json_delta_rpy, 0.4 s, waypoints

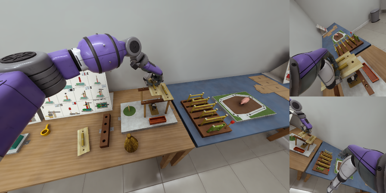R 274 -401 471, 0 0 -100, 100 0 0, 96, tips 15 -12 123, 21 106 124, 4 106 125, -13 107 122. L 564 -47 225, -1 1 -100, -21 98 1, 1, tips 18 -34 106, 19 -56 108, 6 -44 65, -10 -41 57. Base. Head 0 45. Camera 155 0 550, 71 0 -70, 0 -100 0

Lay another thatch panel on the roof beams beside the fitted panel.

{"right": {"position": {"x": 0.1, "y": 0.4, "z": 0.3}, "rotation": {"roll": 0.1, "pitch": 0.0, "yaw": 0.0}}, "left": {"position": {"x": 7.3, "y": -13.2, "z": -29.0}, "rotation": {"roll": -0.5, "pitch": -0.5, "yaw": -1.0}, "grip": 0.00, "thumb": {"thumb_x": 0.6, "thumb_y": -3.1, "thumb_z": -1.8}, "index": {"index_x": 0.6, "index_y": 3.8, "index_z": -2.0}, "middle": {"middle_x": 0.0, "middle_y": 0.0, "middle_z": -0.1}, "ring": {"ring_x": 0.0, "ring_y": 0.0, "ring_z": -0.1}}, "base": {"forward": 0.0, "left": 0.1, "turn_left": 0.0}}
